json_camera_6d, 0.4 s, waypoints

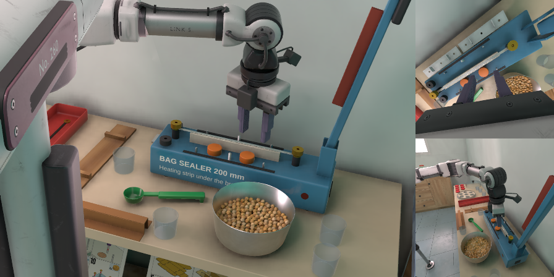R 91 -16 1126, -1 78 63, 79 39 -47, 40. Base. Camera 710, 7 -85 -52
{"arm": {"position": [0.091, -0.016, 1.126], "rotation": [0.613, -0.489, 0.620, 0.790, 0.389, -0.474], "gripper": 0.040}, "base": [0.000, 0.000, 0.000]}

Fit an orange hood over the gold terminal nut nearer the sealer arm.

{"arm": {"position": [0.081, 0.004, 1.138], "rotation": [0.309, -0.603, 0.735, 0.951, 0.209, -0.229], "gripper": 0.040}, "base": [0.000, 0.000, 0.000]}
